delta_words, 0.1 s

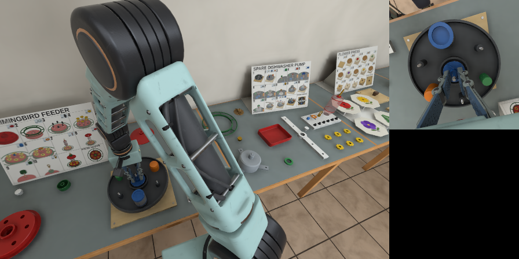R -239 624 348, 1 100 -1, -94 0 -33, 19. Base. Camera 728, 0 71 70, 100 0 0

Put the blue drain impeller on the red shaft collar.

R down 8 tipaway 0 close 19 B500500500
